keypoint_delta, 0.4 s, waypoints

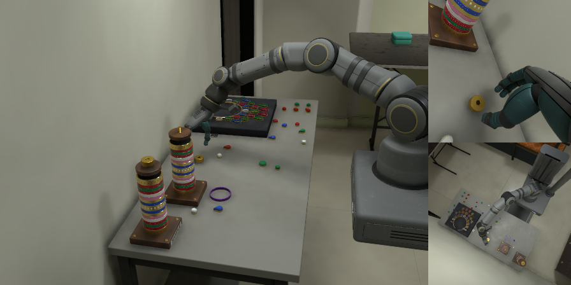R -77 652 1194, 0 100 0, -93 0 -38, 40, tips 12 13 104, 18 65 105, 4 65 105. Base. Camera 709, -2 48 88, 100 4 0

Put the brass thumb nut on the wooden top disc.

R505536490495499498504499502t501504500i500498500m500499500 B500500500
